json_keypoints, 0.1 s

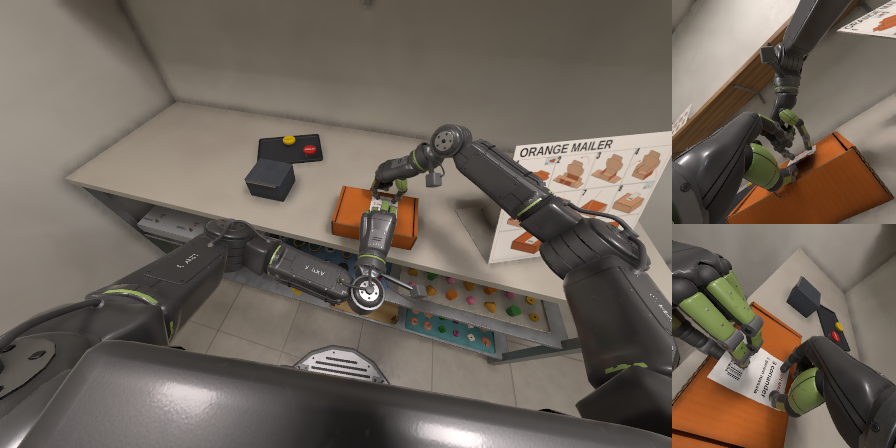R 552 -68 939, 1 0 -100, 18 98 0, 20, tips 16 21 124, 16 67 124, 7 43 72, -10 40 64, -21 39 58. L 466 -67 956, 83 -10 -55, -55 6 -84, 26, tips 15 -23 124, 24 -64 125, 6 -64 125, -10 -41 65, -21 -39 59. Base. Head 8 54. Camera 94 9 1413, 59 8 -81, 14 -99 0
{"right": {"points": [550.6, -67.5, 1059.1, 548.2, -87.4, 939.1, 555.5, -48.4, 939.0], "thumb": [15.7, 20.5, 123.8], "index": [15.6, 67.1, 124.2], "middle": [6.5, 43.3, 72.0], "ring": [-9.8, 40.5, 64.4], "little": [-21.1, 39.1, 58.1]}, "left": {"points": [366.1, -54.9, 1022.1, 453.1, -65.2, 936.8, 478.3, -67.9, 975.5], "thumb": [15.1, -23.1, 124.1], "index": [23.9, -64.3, 125.3], "middle": [6.2, -64.5, 125.0], "ring": [-10.0, -40.8, 64.5], "little": [-21.1, -39.2, 59.0]}, "base": [0.0, 0.0, 0.000], "head": [0.141, 0.935]}

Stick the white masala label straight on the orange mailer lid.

{"right": {"points": [550.5, -67.7, 1049.9, 547.3, -89.1, 930.1, 555.1, -47.6, 929.8], "thumb": [15.1, 20.8, 123.9], "index": [14.8, 72.3, 125.2], "middle": [6.5, 43.4, 72.2], "ring": [-9.9, 40.5, 64.6], "little": [-21.5, 39.0, 57.5]}, "left": {"points": [350.3, -52.4, 1022.3, 438.3, -62.6, 938.7, 461.3, -65.1, 973.7], "thumb": [15.2, -28.1, 124.1], "index": [23.9, -64.2, 125.3], "middle": [6.2, -64.6, 124.9], "ring": [-10.0, -40.9, 64.7], "little": [-20.9, -38.7, 59.3]}, "base": [-0.1, 0.0, 0.000]}
